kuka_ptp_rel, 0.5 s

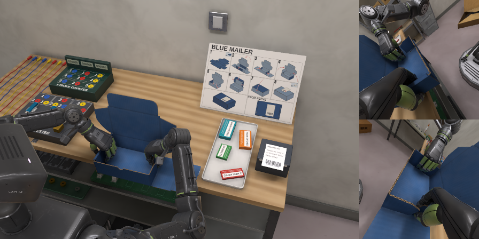R joints 46 21 -27 84 66 -90 -46, 524 -109 867, 5 1 -100, 20 98 2, 0, tips 14 41 124, 20 55 125, 4 55 125, -12 54 122, -25 52 109. L joints 84 38 -92 88 107 -60 -46, 491 104 873, 2 9 -100, -3 100 9, 4, tips 16 -40 121, 21 -59 123, 4 -60 123, -12 -63 120, -27 -64 109. Torso joints 377. Base. Camera -247 -487 1868, 70 25 -67, 31 -95 -3

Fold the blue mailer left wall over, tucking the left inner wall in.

R: PTP_REL {A1 -1.40, A2 1.42, A3 0.59, A4 5.36, A5 -1.15, A6 1.40, A7 0.70}
R: GRIP(5.1)
R: SET_thumb({thumb_x -2.7, thumb_y -9.9, thumb_z 1.6})
R: SET_index({index_x -0.5, index_y 7.8, index_z 0.8})
R: SET_middle({middle_x -0.3, middle_y 6.4, middle_z 1.4})
R: SET_ring({ring_x 0.6, ring_y 6.1, ring_z 1.6})
R: SET_little({little_x 1.5, little_y 3.0, little_z 0.6})
L: PTP_REL {A1 0.91, A2 0.51, A3 0.46, A4 1.11, A5 0.08, A6 -0.75, A7 0.94}
L: GRIP(9.7)
L: SET_thumb({thumb_x -2.3, thumb_y 26.5, thumb_z 10.8})
L: SET_index({index_x 0.5, index_y -15.5, index_z 4.2})
L: SET_middle({middle_x -0.4, middle_y -10.2, middle_z 2.1})
L: SET_ring({ring_x 0.0, ring_y -3.3, ring_z 0.0})
L: SET_little({little_x 0.1, little_y -3.7, little_z -0.2})
